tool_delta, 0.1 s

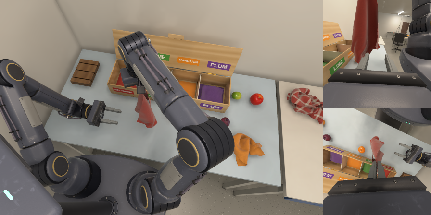R -74 626 372, 0 100 0, -97 0 -26, 3. L -204 821 345, 98 0 -19, -19 0 -98, 46. Base. Camera 1003, 0 90 43, 100 0 0

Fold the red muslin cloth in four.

R500500500500500500502 L500501500500500500500
